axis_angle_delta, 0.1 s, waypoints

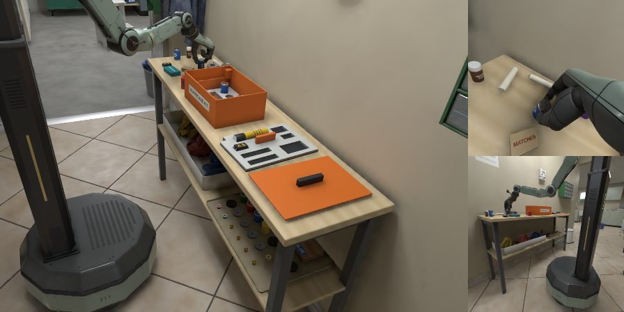R 689 329 853, 0 21 -98, 100 0 0, 14, tips 20 32 148, 21 79 150, 8 52 82, -13 48 73. Base. Camera -27 -1326 1471, 41 72 -55, 89 -46 6

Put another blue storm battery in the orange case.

position: 0.0 0.0 3.0; rotation: -0.63 0.44 0.64 0.5; gripper: 0.0; thumb: 0.2 1.9 -0.5; index: 0.2 -1.8 -0.6; middle: 0.0 0.0 -0.5; ring: 0.0 0.1 -0.4
